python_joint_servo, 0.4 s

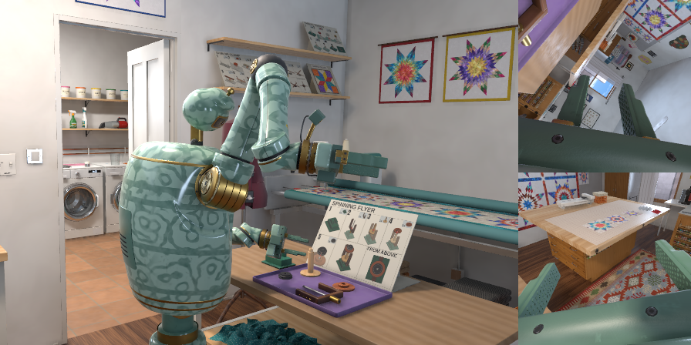R joints 167 4 84 136 -34 -95 60, 237 -613 1327, 82 -56 -12, -52 -82 25, 110. L joints 21 32 -56 123 -13 -35 -7, 444 3 987, 76 -64 -12, 33 22 92, 35. Torso joints 361. Base. Camera -362 -1344 1411, 42 90 -11, 91 -42 2
right.servo_j([2.918, 0.063, 1.462, 2.378, -0.588, -1.664, 1.052])
right.gripper.move(0.110)
left.servo_j([0.367, 0.558, -0.977, 2.141, -0.219, -0.618, -0.117])
left.gripper.move(0.035)
torso.move(0.361)
base.move(0.000, 0.000, 0.000)

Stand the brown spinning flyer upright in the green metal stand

left.servo_j([0.627, 0.505, -1.087, 2.009, 0.431, -0.811, -0.017])
